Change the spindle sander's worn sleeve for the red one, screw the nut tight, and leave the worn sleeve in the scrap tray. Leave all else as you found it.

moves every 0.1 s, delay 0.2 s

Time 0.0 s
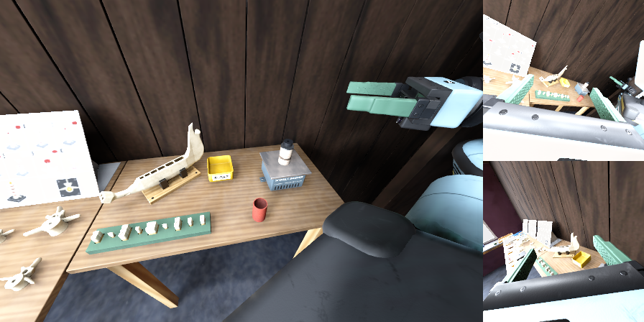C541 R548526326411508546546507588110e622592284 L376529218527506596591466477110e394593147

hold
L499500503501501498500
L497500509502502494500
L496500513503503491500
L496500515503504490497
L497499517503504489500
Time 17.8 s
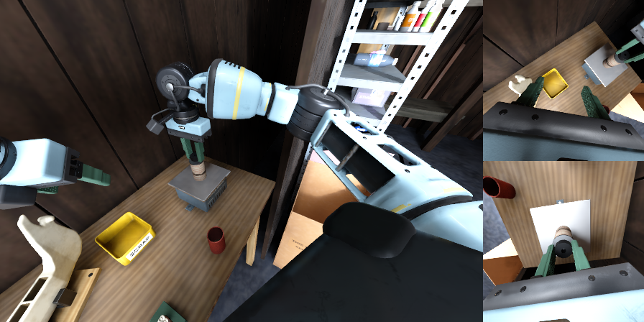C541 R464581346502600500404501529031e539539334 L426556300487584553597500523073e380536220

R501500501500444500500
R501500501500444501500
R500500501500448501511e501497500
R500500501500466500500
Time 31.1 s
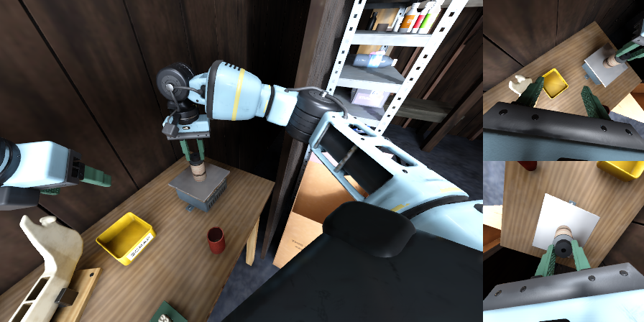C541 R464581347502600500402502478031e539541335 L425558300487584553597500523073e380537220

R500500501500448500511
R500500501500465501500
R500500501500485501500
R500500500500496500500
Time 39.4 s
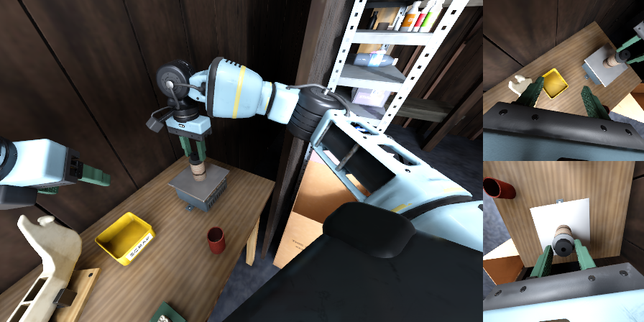C541 R465580347501600500413501550042e539539334 L426557300487584553597500523073e380536220

R500500500500556500500
R500501500499556500500
R500501500499555500500
R500500500500555500500
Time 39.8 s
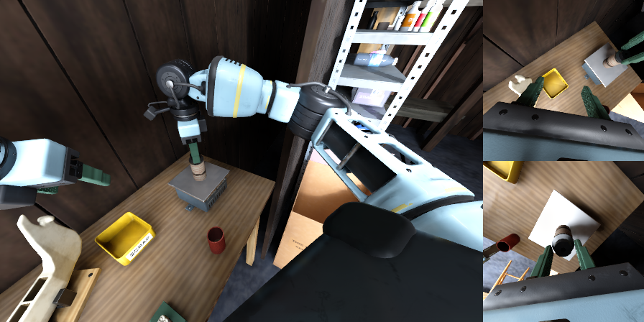C541 R465580347501600500468500595042e539538334 L426557300487584553597500523073e380536220

R500500500500555500500e500495500
R500500500500555500500
R500500500500556499500
R500500500500556499500
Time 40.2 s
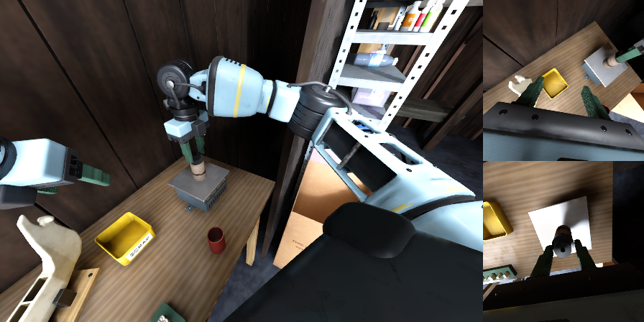C541 R464580347501600500557500582042e539537334 L426556300487584553597500523073e380536220

R500500500500555500500
R500499500500555500500
R500499500500555500500
R500500499499556500500
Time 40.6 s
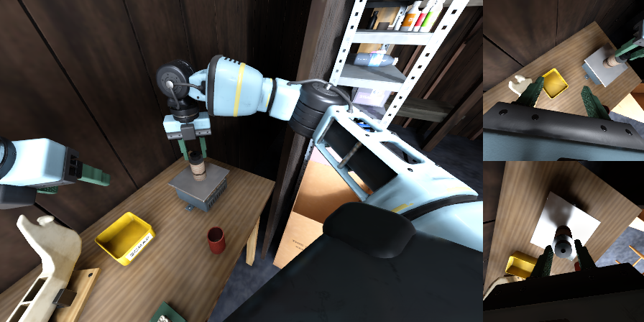C541 R465580347501600500597499523042e540537334 L426556300487584553597500523073e380536220

R500501499499556500500
R500501500500555499500
R500500500500552499460
R500500500500534500460
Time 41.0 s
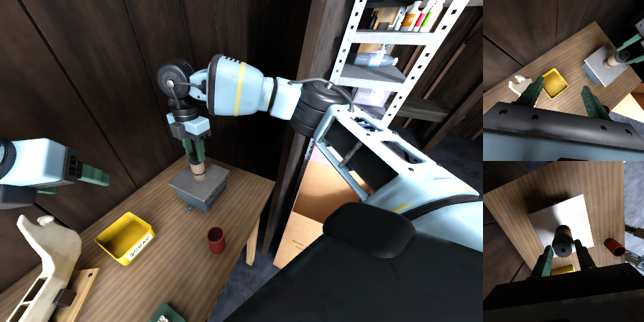C541 R465580346501600500577499436042e540536334 L426556300487584553597500523073e380536220

R500500500500515500465
R500500500
hold
hold
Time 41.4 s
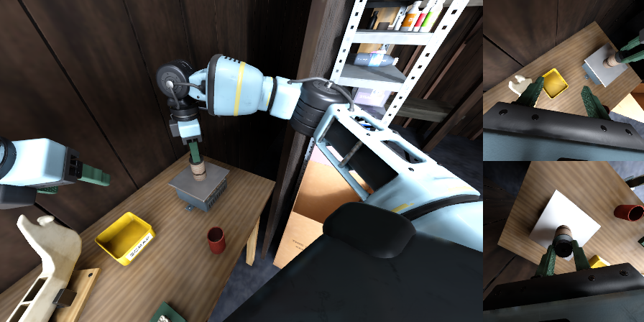C541 R465580346501600500534500406031e540536334 L426556300487584553597500523073e380536220

R500500500500477500500e501496499
R500500500500454500500
R500500500500445501500
R500500500500445501500
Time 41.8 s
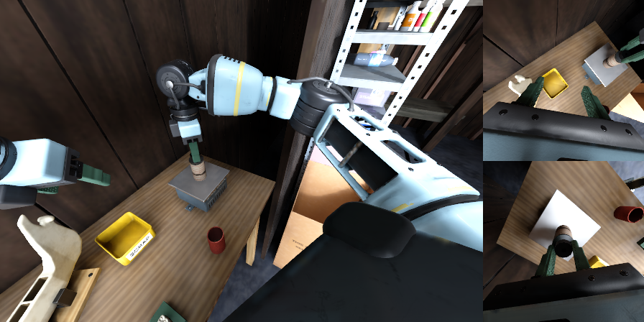C541 R464580346501600500537500407031e539535334 L426557300487584553597500523073e380536220

R500500500500445500500
R500500500501445501500
R500500500500444501500
R500500500500444500500
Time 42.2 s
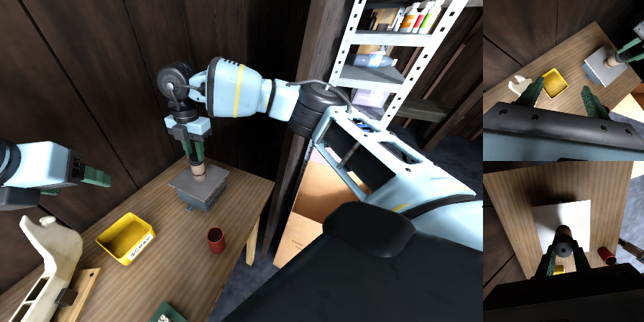C541 R464581347502600500596498473031e539537334 L425558300487584553597500523073e380537220

R500500500500445501500
R500500500500445501500
R500500500500444501500
R500500500500444501500
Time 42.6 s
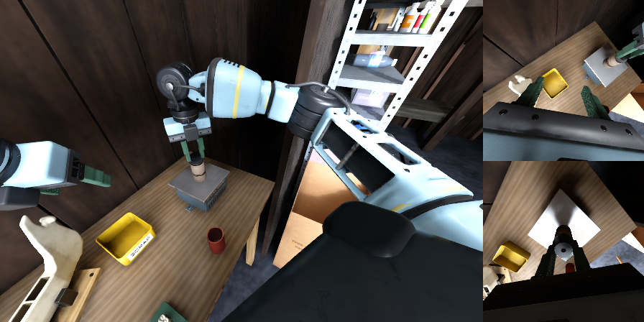C541 R464581347501600500585499553031e539538334 L425558300487584553597500523073e380537220

R501500500500445501500
R501500500500445501500
R501500501500444500500
R501500501500444500500
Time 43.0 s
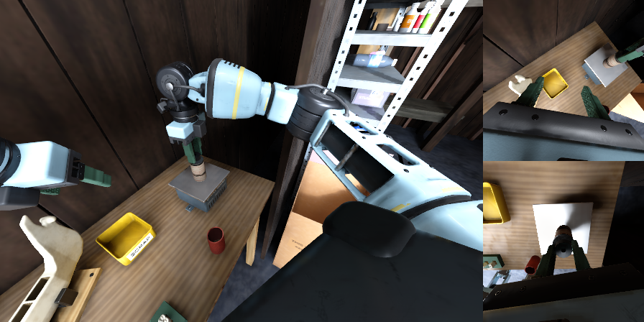C541 R464581347501600500518500598031e539539334 L425558300487584553597500523073e380537220

R501500501500445500500
R501500501500445500500e502497500
R501500501500445501500
R501500501500445501500
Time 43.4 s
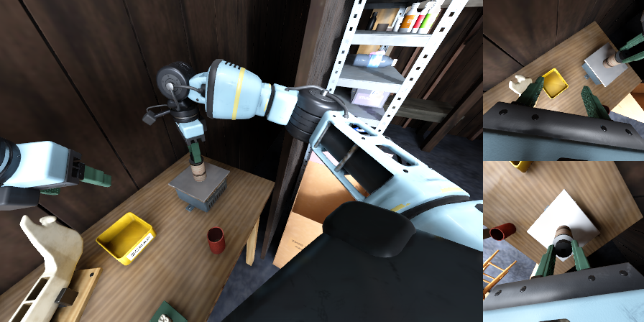C541 R464581347501600500440501580031e539540334 L425558300487584553597500523073e380537220

R500500501501444500500
R500500501501444500500
R500500501500445501500
R500500501500445501500
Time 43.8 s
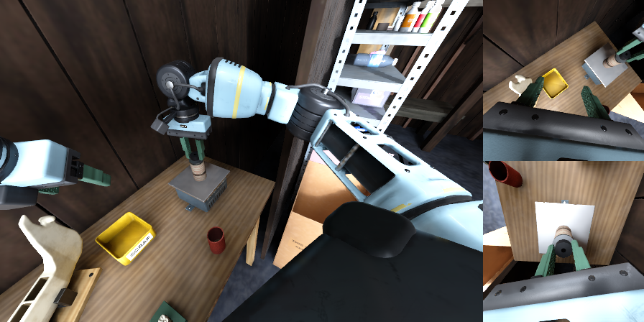C541 R464580347501600500400502509031e539539334 L425557300487584553597500523073e380536220

R500500501500445501500
R500499501501448500500
R500498501501465500500
R500496500500485500500
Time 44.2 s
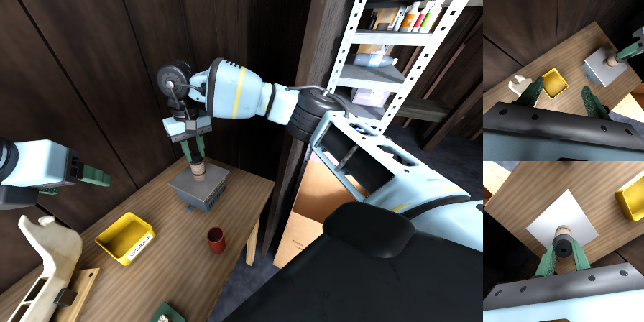C541 R464580347501600499419500441031e539540334 L425557300487584553597500523073e380536220

R500496500500496500500
R500498500
hold
hold
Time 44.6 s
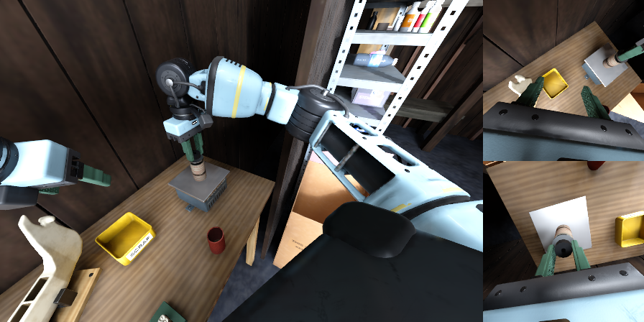C541 R464579347501600500451500413031e538540334 L425557300487584553597500523073e380536220

R500493500
R501487500 L501500501
R506486501502500501500 L505501506500501500500
R513489502503500502500 L511503514500503500500
